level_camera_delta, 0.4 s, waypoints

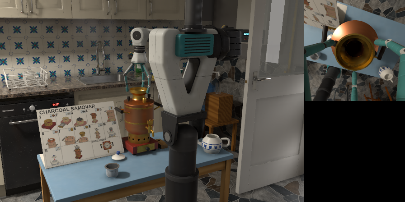R -67 348 1606, -1 100 2, 97 1 26, 116, tips 0 -64 199, 56 32 200, -55 32 200. Base. Camera 698, 0 25 97, 100 -1 0

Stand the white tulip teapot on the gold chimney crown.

R500470500500500500499t500501500i500500500m499500500 B500500500
